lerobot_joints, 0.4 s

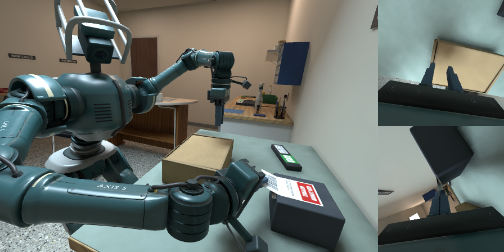R joints 78 37 -82 64 -18 39 20, 665 -97 938, 41 90 -16, -31 -3 -95, 0. L joints 131 24 -123 85 -53 81 52, 497 132 999, 3 0 -100, 8 -100 1, 30. Torso joints 274. Base. Camera 662 -469 1153, -41 87 -28, 90 44 4
{"right_j1.pos": 77.6, "right_j2.pos": 37.2, "right_j3.pos": -82.3, "right_j4.pos": 64.2, "right_j5.pos": -18.2, "right_j6.pos": 38.6, "right_j7.pos": 20.3, "right_grip.pos": 0, "left_j1.pos": 131.2, "left_j2.pos": 24.2, "left_j3.pos": -122.7, "left_j4.pos": 84.9, "left_j5.pos": -53.1, "left_j6.pos": 81.4, "left_j7.pos": 52.1, "left_grip.pos": 27, "t1.pos": 274.3, "forward.pos": 0.0, "left.pos": 0.0, "turn_left.pos": 0.0}

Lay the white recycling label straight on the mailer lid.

{"right_j1.pos": 82.2, "right_j2.pos": 40.7, "right_j3.pos": -84.2, "right_j4.pos": 70.7, "right_j5.pos": -19.5, "right_j6.pos": 36.4, "right_j7.pos": 26.0, "right_grip.pos": 0, "left_j1.pos": 131.2, "left_j2.pos": 24.2, "left_j3.pos": -122.7, "left_j4.pos": 84.9, "left_j5.pos": -53.1, "left_j6.pos": 81.4, "left_j7.pos": 52.1, "left_grip.pos": 27, "t1.pos": 274.4, "forward.pos": 0.0, "left.pos": 0.0, "turn_left.pos": 0.0}
